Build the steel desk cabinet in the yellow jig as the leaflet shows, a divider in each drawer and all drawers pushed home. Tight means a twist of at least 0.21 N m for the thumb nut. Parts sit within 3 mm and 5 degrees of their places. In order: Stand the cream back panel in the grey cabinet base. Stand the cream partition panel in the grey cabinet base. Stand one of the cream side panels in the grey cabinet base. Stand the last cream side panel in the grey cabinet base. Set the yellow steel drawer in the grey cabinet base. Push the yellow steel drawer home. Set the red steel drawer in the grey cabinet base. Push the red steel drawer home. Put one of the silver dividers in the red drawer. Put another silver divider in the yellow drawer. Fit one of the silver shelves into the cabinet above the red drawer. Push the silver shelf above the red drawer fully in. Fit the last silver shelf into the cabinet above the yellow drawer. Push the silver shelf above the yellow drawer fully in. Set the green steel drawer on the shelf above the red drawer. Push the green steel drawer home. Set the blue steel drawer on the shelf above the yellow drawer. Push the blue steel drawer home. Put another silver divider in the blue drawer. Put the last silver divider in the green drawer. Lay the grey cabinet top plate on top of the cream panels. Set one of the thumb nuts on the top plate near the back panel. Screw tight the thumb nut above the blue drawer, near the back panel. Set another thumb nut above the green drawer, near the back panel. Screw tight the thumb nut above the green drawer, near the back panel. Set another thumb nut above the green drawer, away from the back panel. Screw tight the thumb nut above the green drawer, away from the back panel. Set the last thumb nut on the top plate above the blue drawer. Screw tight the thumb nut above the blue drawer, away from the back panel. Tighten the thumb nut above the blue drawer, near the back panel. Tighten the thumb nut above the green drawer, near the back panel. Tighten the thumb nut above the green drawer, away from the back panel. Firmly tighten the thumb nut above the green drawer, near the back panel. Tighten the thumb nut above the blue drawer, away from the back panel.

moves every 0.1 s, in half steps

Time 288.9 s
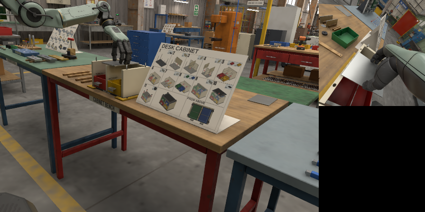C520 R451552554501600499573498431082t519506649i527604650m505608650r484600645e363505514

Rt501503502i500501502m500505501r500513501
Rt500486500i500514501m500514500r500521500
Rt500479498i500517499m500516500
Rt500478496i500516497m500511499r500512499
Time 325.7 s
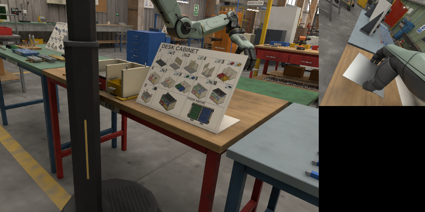C520 R610552569502600498545497411082t518505648i527604650m505608650r484600645e521509549

R489492506
R500498500500502502500
hold
R500500500500500502500
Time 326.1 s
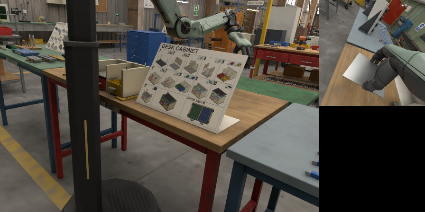C520 R609551570502600498544498410082t518505648i527604650m505608650r484600645e521509549

R498498500
R500488500e500490500
R500472500e498474500
R500460500e498462500
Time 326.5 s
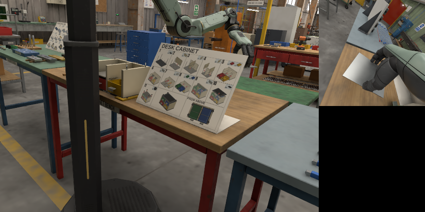C520 R609548570501600498544498410082t518505648i527604650m505608650r484600645e521506550

R500458500e498460500
R500462500e498462500
R500476500e498472500
hold
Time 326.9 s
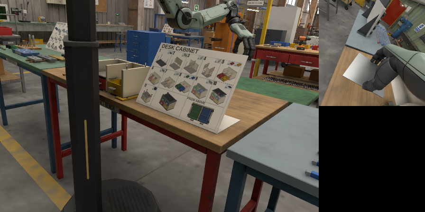C520 R609540571501600498544498410082t518505648i527604650m505608650r484600645e521498550

hold
hold
hold
hold
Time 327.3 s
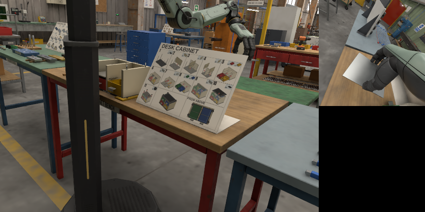C520 R609540570501600498544498410082t518505648i527604650m505608650r484600645e521498549

B497500501
B492500503
B485500506
R496496499500500498500 B479500509
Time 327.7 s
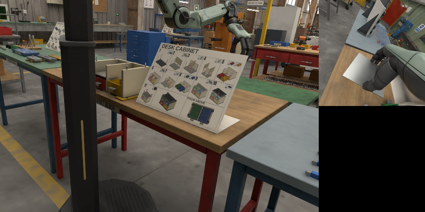C520 R604541571501600498545498411082t518505648i527604650m505608650r484600645e517498549

B473500510
B467500512
B461499515
B457499517
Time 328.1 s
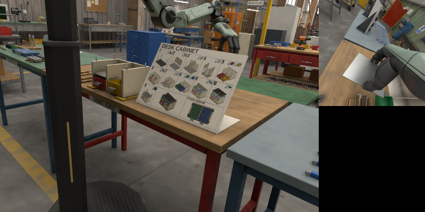C520 R589540572501600498548498412082t518505648i527604650m505608650r484600645e502498547

B452499516
B448499518
B445499520
B442499521
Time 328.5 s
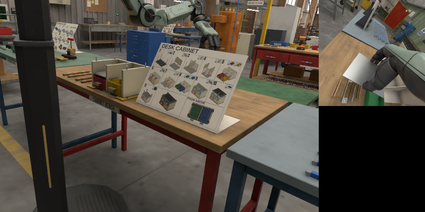C520 R560540571502600498554498416082t518505648i527604650m505608650r484600645e478498541

R498498500 B440499523
R498498500 B438499524
B437499524
B436498524
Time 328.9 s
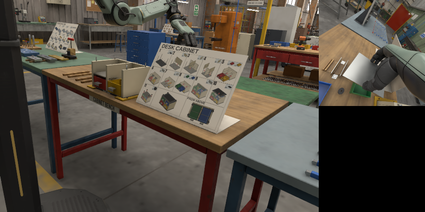C520 R529540569502600498560498420082t518505648i527604650m505608650r484600645e450498533

B437498524
B438499521
B439499520
B442499522
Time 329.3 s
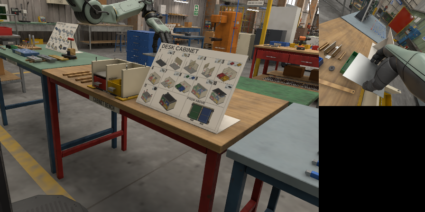C520 R499540564502600499565498424082t518505648i527604650m505608650r484600645e422498523

B445499521
B449499519
B453499518
R504500499 B457499516
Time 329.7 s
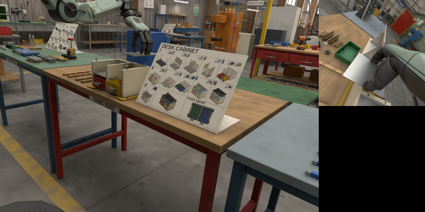C520 R474540560502600499570498429082t518505648i527604650m505608650r484600645e399498513

B462499514
B467499511
B473499509
B480500506
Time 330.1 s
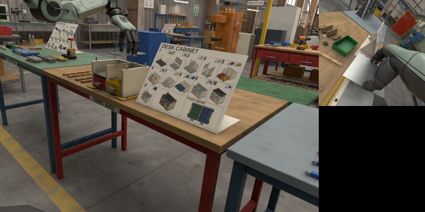C520 R459540555502600499572498431082t518505648i527604650m505608650r484600645e385498506

B486500504
B492500504
R502502502
hold
